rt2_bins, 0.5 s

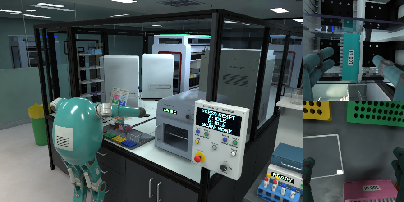R 419 -134 37, 7 12 -99, 20 97 14, 126, tips 0 -77 144, 12 75 146, -12 75 146. L 515 256 205, 63 77 -10, -4 -9 -99, 67, tips 0 42 145, 12 -41 147, -12 -42 146. Base. Camera -1442 -1201 938, 90 35 -26, 37 -93 1

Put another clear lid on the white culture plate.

0 128 129 133 128 128 128 0 128 125 127 128 128 128 128 128 128 128 128 128 128 128 128 119 128 128 128 128 128 128 128 128 128 128 128 128
